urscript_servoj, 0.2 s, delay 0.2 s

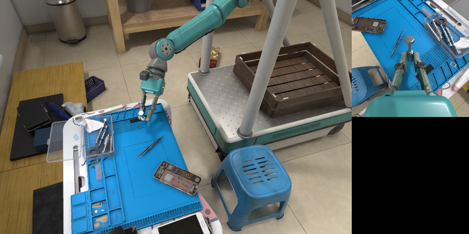R joints -23 -2 82 38 -40 -52, 778 308 63, 44 63 -64, 82 -57 0, 15. Camera 859 895 673, -21 -66 -72, -95 30 1
servoj([-0.4091, -0.0339, 1.4258, 0.6645, -0.7065, -0.9119])
rq_move(216)

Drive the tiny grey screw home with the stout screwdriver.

servoj([-0.4209, -0.0258, 1.4841, 0.4718, -0.8550, -0.7396])
rq_move(224)
